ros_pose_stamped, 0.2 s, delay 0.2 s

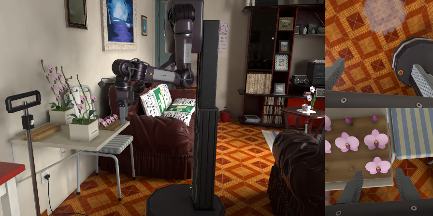R 400 -354 84, 48 -14 -86, -28 -96 0, 51. L 342 439 253, 0 0 -100, 0 -100 0, 110. Base. Camera 246 1493 542, -6 -97 -23, -100 6 0
right_pose: {position: {x: 0.4003, y: -0.3542, z: 0.0837}, orientation: {x: 0.956, y: -0.134, z: 0.257, w: 0.037}}
right_gripper: {position: 0.0514}
left_pose: {position: {x: 0.3418, y: 0.4386, z: 0.2531}, orientation: {x: 1.000, y: 0.000, z: -0.001, w: 0.000}}
left_gripper: {position: 0.1100}
base: {forward: 0.0000, left: 0.0000, turn_left: 0.000}

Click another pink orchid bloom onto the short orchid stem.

right_pose: {position: {x: 0.4205, y: -0.3575, z: 0.0662}, orientation: {x: 0.956, y: -0.134, z: 0.257, w: 0.037}}
left_pose: {position: {x: 0.3423, y: 0.4387, z: 0.2528}, orientation: {x: 1.000, y: 0.000, z: -0.002, w: 0.001}}
